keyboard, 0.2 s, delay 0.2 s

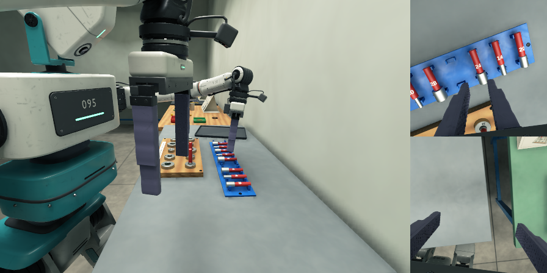R -55 141 311, 0 100 0, -19 0 -98, 128. L 100 256 722, -11 99 -12, -12 -13 -98, 31. Base. Camera 367, 1 29 96, 100 -2 0

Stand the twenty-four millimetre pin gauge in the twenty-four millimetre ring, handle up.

L> d5 f19 s4 i3 q4 j5
